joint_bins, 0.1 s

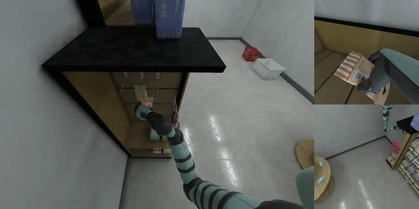R joints 65 6 128 -29 -67 -51, 275 -456 380, -6 -86 -50, 100 -5 -5, 52, tips 16 11 125, 23 79 125, 5 77 125, -13 74 122, -34 74 109. Torso joints 358. Base. Head -90 52. Camera 200 -75 917, 0 -62 -79, -100 0 0

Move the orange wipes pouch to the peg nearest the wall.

110 130 124 180 125 89 97 128 128 128 128 128 128 128 128 128 128 128 128 128 128 128 128 128 128 128 128 128
